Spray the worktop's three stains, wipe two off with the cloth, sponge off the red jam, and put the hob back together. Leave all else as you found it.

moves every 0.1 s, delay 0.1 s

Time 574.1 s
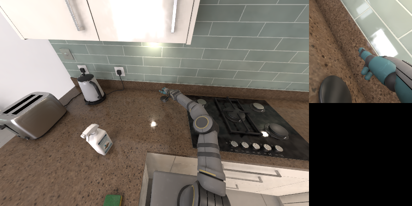C543 R525643430500591541468461587000t554580567i519568588m504571594e557595315 E506543

R495497501501528496500
R495497497501526496500
R497498496501520497500
hold
R500499498
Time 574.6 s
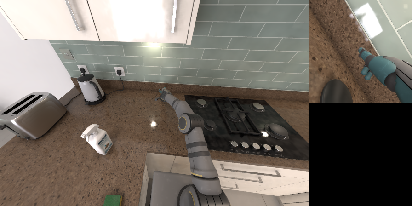C543 R523644430517591538497462592000t554580567i519568588m504571594e540592315 E506543

hold
hold
hold
R499509503502504498500
R496518507503507497500
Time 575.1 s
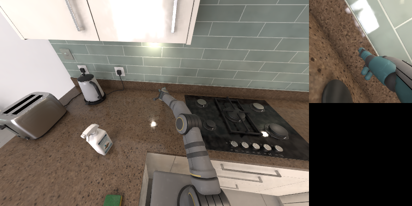C543 R523643430520591538501462592000t554580567i519568588m504571594e538592315 E506543

R493527509505510495500
R492529510505510495500
R494528507505508496500
R495524503503505497500
R498516495
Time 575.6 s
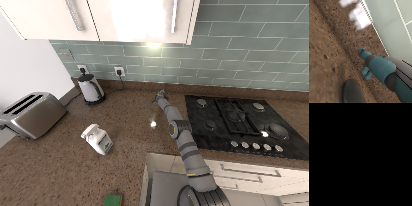C543 R521652433528587539508457590000t554580567i519568588m504571594e531607316 E506543

R501509486500502499500
R504503479498501499500
R507500471497501500500
R508499464496500500500
R508499458496500500500e505445485
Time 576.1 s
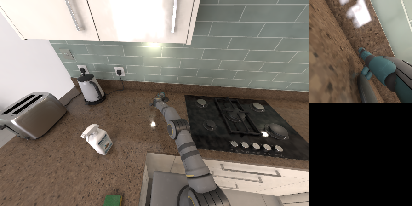C543 R521656429531587539510456589000t554580567i519568588m504571594e529601315 E506543

R509499454495500499500
R509499453495501499500
R508499453494501499500m500499499
R507499453
R507499453495500500500m500499500
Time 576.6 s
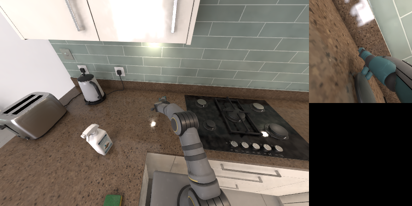C543 R524656412532588534510461592000t554580567i519568588m504571593e531582309 E506543

R507499454495500500500
R508499454494500499500
R507499454494500499500
R507499454494501499500
R507499454495501499500
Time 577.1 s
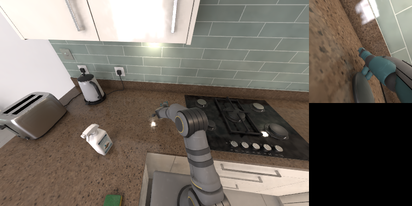C543 R526655395532590529509467594000t554580567i519568588m504571593e532569301 E506543

R507499454495501500500
R507499454495500500500
R507498455495500500500
R507499456495500499500m499500500
R507499457495500499500
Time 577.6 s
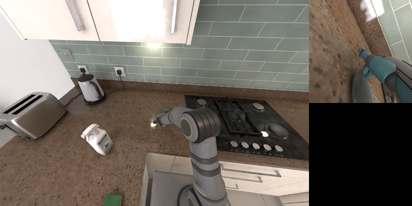C543 R528655377533592523509473596000t554580567i519568588m504570593e534561292 E506543

R506499466
R504499478m501500500
R502496492m501500500
R500492501
R500484506
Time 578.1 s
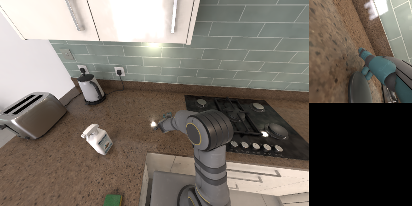C543 R530655365534592519509476597000t554580567i519568588m504570593e535556285 E506543

R500478507
R500473506
R500471504
R500476502
hold
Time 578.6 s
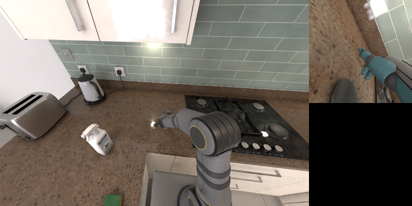C543 R530647367534592519509477597000t554580567i519568588m504570593e536554281 E506543

hold
R501497501
hold
hold
R501498500
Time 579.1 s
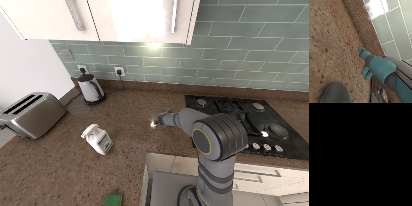C543 R530643367534592519509477597000t554580567i519568588m504570593e537552279 E506543

R501489500
R501479500
R501472500
R501471500
R501478500
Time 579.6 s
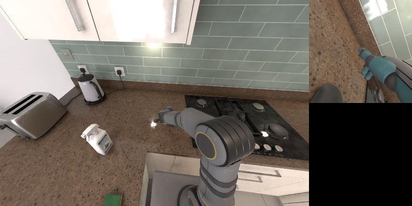C543 R530636367534592519509477597000t554580567i519568588m504570593e538551275 E506543

hold
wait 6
R501500501
hold
hold
hold
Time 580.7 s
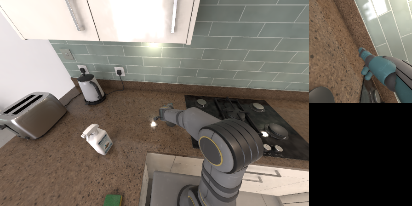C543 R530633367534592519509477597000t554580567i519568588m504570593e539550273 E506543

hold
B500494500
B500482500
B500469500
R505499500 B500457500
B500447501
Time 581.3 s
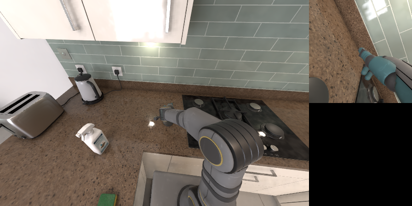C543 R531633367534592519509477597000t554580567i519568588m504570593e537550273 E506543

B501440501
B501435500
B500432500
B500433501
B500436501
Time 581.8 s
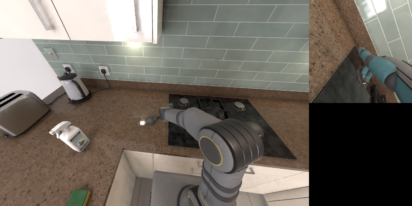C543 R530633367534592519509477597000t554580567i519568588m504570593e535550273 E506543

B501442500
B500450500
B500461500
B500472500
B501485500
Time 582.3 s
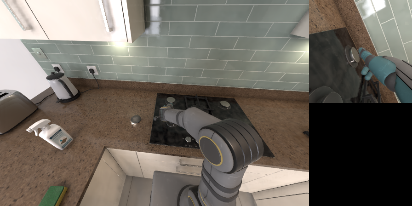C543 R530633368534592519509477597000t554580567i519568588m504570593e538550273 E506543

hold
hold
R499500500
hold
hold
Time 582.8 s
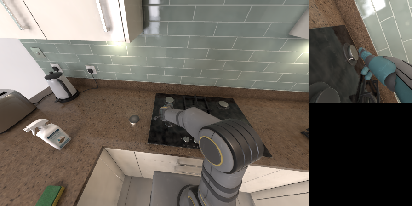C543 R530633367534592519509477597000t554580567i519568588m504570593e539550273 E506543

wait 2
Rt503497502i500501502
Rt510480513i500505510m500503503
Rt504454529i499514516m499509508
Rt480432535i499517513m499514510
Rt455431525i499513505m499513508
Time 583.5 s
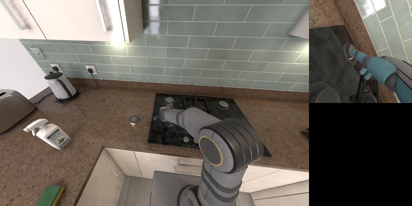C543 R530633367534592519509477597014t563552587i519580603m504577599e539550273 E506543

Rt458452510
Rt474472499i499502499m500505501
hold
Rt493495498m500502500
Rt495499500i501500500m500499500
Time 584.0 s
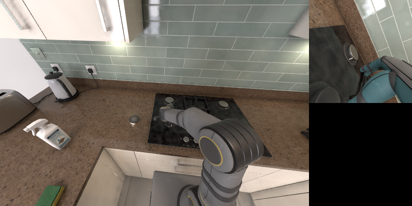C543 R530633367534592519509477597081t518491604i517587605m503589605e539550273 E506543

R492500501498500502500t496506501i500495500m500493500
R478500502496500504500t498511501i500490500m500487500
R461501504493500506500t499513501m500487500
R447502504490500508500i500495498m500488500
R438502505489500510500t500506499i500494499m500495500
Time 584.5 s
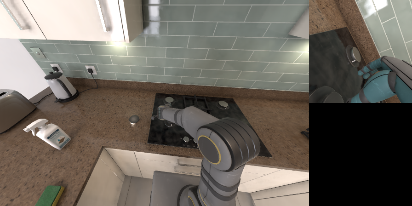C543 R525633368531594516510480597066t512499606i517576606m503578605e538551274 E506543

R433502505488500511500t500504498i500496500m500495500
R432502505487500512500t500502499i500495500m500496500
R432502505487500512500t501508500i500493500m500495500
R432503505487500512500t500502500i500498500m500498500
R432503505488500512500t500509500i500495500m500497500
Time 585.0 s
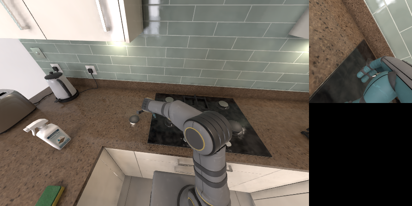C543 R500634369518598501512497599049t513508604i517569605m503569605e533556284 E506543

R432503505488500512500t499500500i500502500m500501500
R433503505488500512500t500499500m500501500
R438502504489500511500
R446502504490500509500
R460501503493500507500
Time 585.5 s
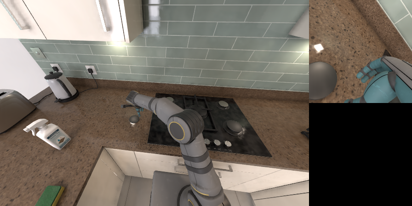C543 R473635370504599485511515598046t512510605i517568605m503568605e524567296 E506543

hold
hold
hold
hold
hold
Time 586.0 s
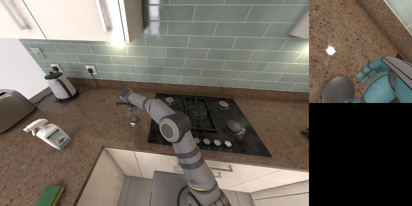C543 R463636371498598478510522597046t513510604i517569605m503569605e519574300 E506543

R501501500
R501508504500498500500
R501517507500496499500
R502524510499494499500
R502528511500494499500
R502526509500495500500
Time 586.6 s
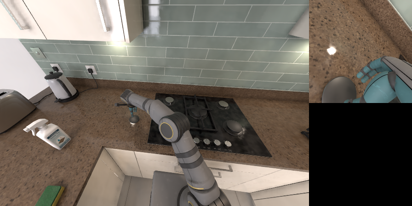C543 R463641373499598478506522597046t513510604i517569605m503569605e518577302 E506543

R502523504
R500516489500498500500
R499509473e506483491
R497503459e508474484
R496500452
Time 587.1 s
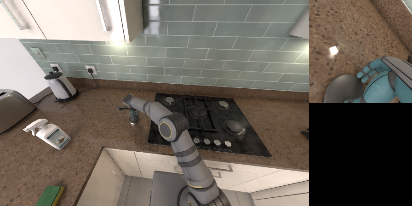C543 R463648372501598478503522598047t513510604i517569605m503569605e519577302 E506543

R496500448
R496500447i501499500
R496500447
R496500447
R496499447i500499500
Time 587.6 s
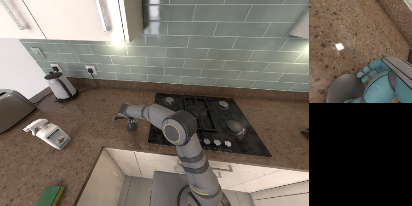C543 R461648353501598479503521598047t513510604i518569605m503569605e521566293 E506543

R496500447
R496500447
R496500448
R496499451
R497499455
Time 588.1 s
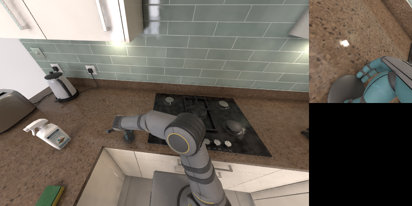C543 R459648333500598479503521598047t513510604i518569605m503569605e522559284 E506543

R498500468m500499500
R500499482
R500492492501501500500
R500486496504501500500
R500487491510503499500
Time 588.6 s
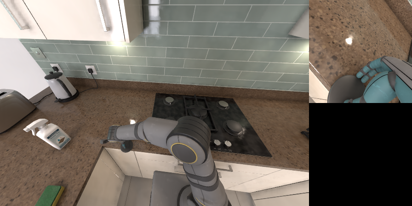C543 R458647321501598479503521598046t513510604i518568605m503568605e522556278 E506543

R499492486517504499500
R499499481522505499500
R498502480525505499500
R498504481526504499500
R498506484526503499500
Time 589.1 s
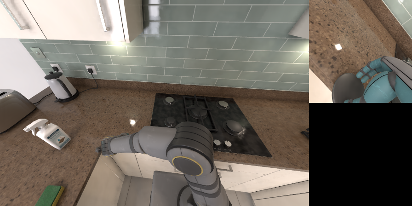C543 R458645316501600499508501600046t513510604i518568605m503568605e520554272 E506543

R499506487526502499500
R499507490526501498500
R500508492527500498500
R499508493527500497500
R500509494527500497500
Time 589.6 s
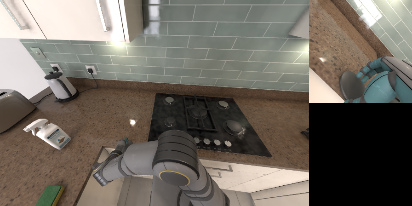C543 R457648312504593536510464593046t513510604i518568605m503568605e509559269 E506543

R499508494526500497500
R500508495526500498500
R500507495526499497500
R501506497526499497500e468532495
R501504498527499497500
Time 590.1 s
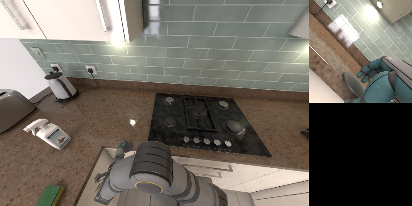C543 R457651311507578563509437577046t513510604i518568605m503568605e499567267 E506543

R501502500527500497500
R501502501526500497500e473535487
R501501501526500497500e475535481
R501501502525500498500e478534478
R501500501519500498500
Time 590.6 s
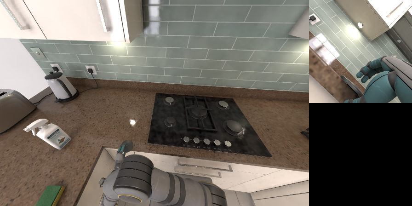C543 R457651312510548587505412548046t513510604i518568605m503568605e487582262 E506543

hold
hold
hold
hold
hold
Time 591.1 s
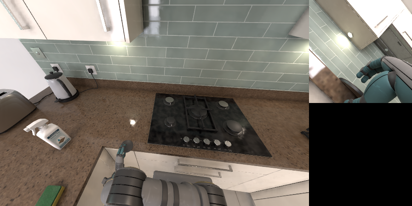C543 R457651312511536593504407536046t513510604i518568605m503568605e484586259 E506543

R505499500t500505500i500495500m500495500e500499495
R508499500e501497494
R508499500t500505500i500495500m500495500e501497494
Rt500504500i500495500m500495500
Rt500504500i500495500m500495500
Rt500504500i500495500m500495500
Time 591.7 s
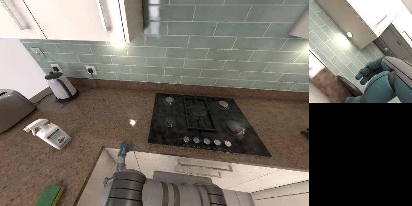C543 R459651312510536593504407536035t513515605i518562605m503562605e485585257 E506543

Rt500504500i500495500m500495500
Rt500504500i500495500m500495500
Rt500505500i500495500m500495500
Rt500505500i500495500m500495500
Rt500505500i500495500m500495500
